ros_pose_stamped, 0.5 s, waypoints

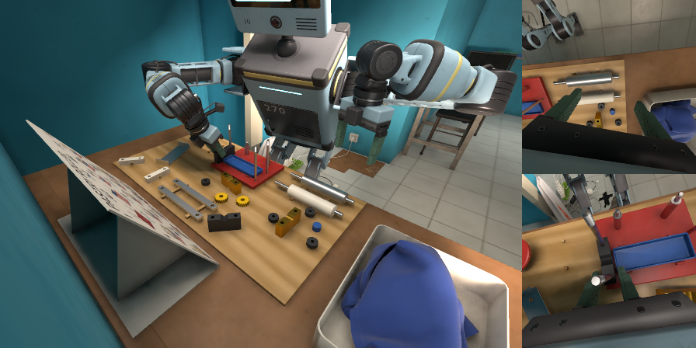R 439 -94 68, -49 8 -87, 17 99 0, 32. L 406 327 180, 1 0 -100, 49 87 1, 94. Base. Camera 1002 401 470, -72 -42 -55, -51 86 2
right_pose: {position: {x: 0.4392, y: -0.0943, z: 0.0678}, orientation: {x: -0.082, y: -0.963, z: -0.020, w: 0.254}}
right_gripper: {position: 0.0316}
left_pose: {position: {x: 0.4064, y: 0.3274, z: 0.1800}, orientation: {x: 0.254, y: 0.967, z: 0.004, w: 0.005}}
left_gripper: {position: 0.0942}
base: {forward: 0.0000, left: 0.0000, turn_left: 0.000}

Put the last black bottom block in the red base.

right_pose: {position: {x: 0.4398, y: -0.1073, z: 0.1880}, orientation: {x: -0.063, y: -0.982, z: -0.017, w: 0.176}}
left_pose: {position: {x: 0.5019, y: 0.2448, z: 0.1493}, orientation: {x: 0.040, y: 0.996, z: 0.029, w: 0.080}}
base: {forward: -0.0002, left: 0.0000, turn_left: 0.000}
